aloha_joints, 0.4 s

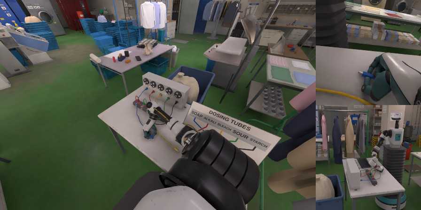R joints 14 33 76 78 -108 -67, 332 -323 816, -42 17 -89, 24 97 7, 3, tips 19 32 105, 19 58 107, 7 44 74, -10 40 66, -21 39 59. Torso joints 408. Base. Head -49 44. Camera 49 -67 1515, 47 -54 -70, -75 -66 0
[0.246, 0.571, 1.331, 1.358, -1.882, -1.163, 0.04, 0.019, 0.032, 0.105, 0.019, 0.058, 0.107, 0.007, 0.044, 0.074, -0.010, 0.040, 0.066, -0.021, 0.039, 0.059, 0.408, 0.000, 0.000, 0.000, -0.849, 0.763]

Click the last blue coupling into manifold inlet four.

[0.234, 0.584, 1.362, 1.381, -1.884, -1.140, 0.00, 0.021, 0.055, 0.093, 0.023, 0.037, 0.094, 0.007, 0.044, 0.068, -0.010, 0.040, 0.060, -0.020, 0.040, 0.055, 0.408, 0.000, 0.000, 0.000, -0.849, 0.763]
